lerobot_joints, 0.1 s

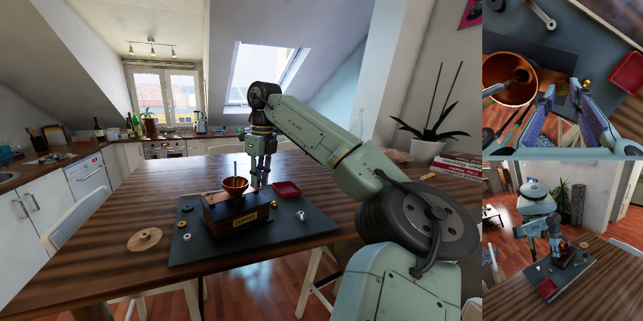R joints 39 120 -65 77 -62 115 -4, 703 72 130, 2 4 -100, 84 -55 0, 23. Torso joints 600. Base. Head 13 19. Camera 247 21 352, 92 21 -32, 22 -97 0
{"j1.pos": 38.6, "j2.pos": 120.4, "j3.pos": -65.4, "j4.pos": 77.0, "j5.pos": -61.8, "j6.pos": 115.3, "j7.pos": -4.5, "grip.pos": 19, "t1.pos": 599.7, "forward.pos": 0.0, "left.pos": 0.0, "turn_left.pos": 0.0, "pan.pos": 12.9, "tilt.pos": 18.9}

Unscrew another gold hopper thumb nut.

{"j1.pos": 38.4, "j2.pos": 120.4, "j3.pos": -65.3, "j4.pos": 76.8, "j5.pos": -62.7, "j6.pos": 115.6, "j7.pos": -32.8, "grip.pos": 15, "t1.pos": 599.3, "forward.pos": -0.1, "left.pos": 0.1, "turn_left.pos": 0.0, "pan.pos": 12.9, "tilt.pos": 19.0}
